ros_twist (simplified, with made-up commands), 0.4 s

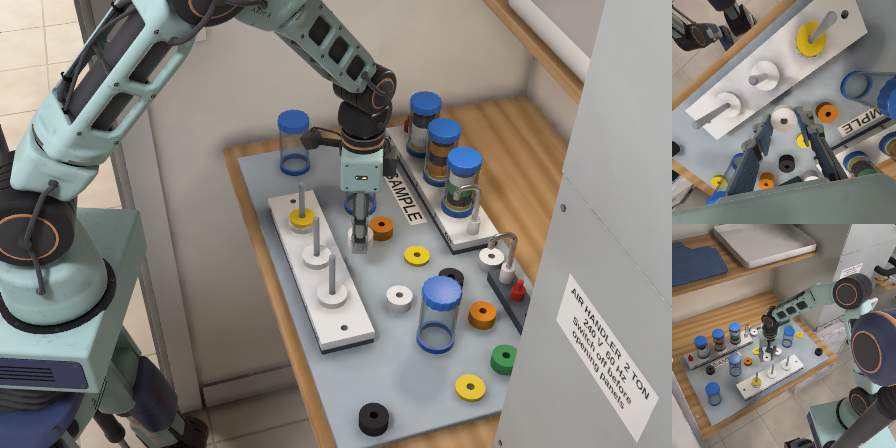R 422 251 96, 1 0 -100, 0 100 0, 40. Base. Camera 430 -692 989, -4 73 -68, 100 6 1

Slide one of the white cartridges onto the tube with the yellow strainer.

twist: {linear: {x: -0.143, y: 0.101, z: 0.145}, angular: {x: 0.00, y: 0.00, z: 0.00}}
gripper: {position: 0.037}
cmd_vel: {linear: {x: 0.000, y: 0.000}, angular: {z: 0.000}}
